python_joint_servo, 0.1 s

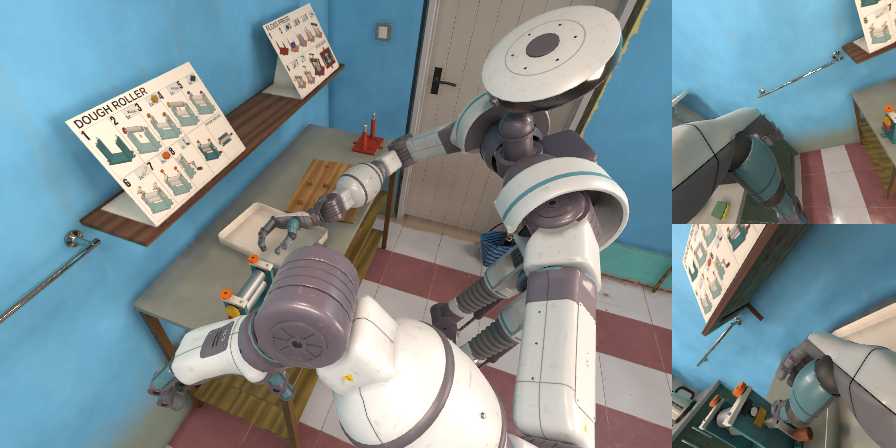R joints 53 48 -56 111 -13 -24 147, 733 -61 934, 37 89 -26, 93 -38 1, 34, tips 22 31 154, 34 85 155, 9 86 155. L joints 76 67 -10 99 69 -100 13, 656 564 1296, 0 0 -100, -100 0 0, 119, tips 21 14 152, 30 -130 154, 6 -130 154. Torso joints 485. Base. Camera 516 786 1796, 1 -75 -67, -100 -1 0
right.servo_j([0.918, 0.839, -0.980, 1.936, -0.229, -0.418, 2.572])
right.gripper.move(0.034)
right.move_thumb(0.022, 0.031, 0.154)
right.move_index(0.034, 0.085, 0.155)
right.move_middle(0.009, 0.086, 0.155)
left.servo_j([1.319, 1.171, -0.182, 1.732, 1.208, -1.746, 0.224])
left.gripper.move(0.119)
left.move_thumb(0.021, 0.014, 0.152)
left.move_index(0.030, -0.130, 0.154)
left.move_middle(0.006, -0.130, 0.154)
torso.move(0.485)
base.move(0.000, 0.000, 0.000)

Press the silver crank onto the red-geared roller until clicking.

right.servo_j([0.939, 0.872, -0.990, 1.980, -0.194, -0.439, 2.567])
right.gripper.move(0.035)
right.move_thumb(0.021, 0.031, 0.153)
right.move_index(0.034, 0.086, 0.155)
right.move_middle(0.009, 0.086, 0.154)
left.servo_j([1.320, 1.171, -0.183, 1.732, 1.207, -1.747, 0.224])
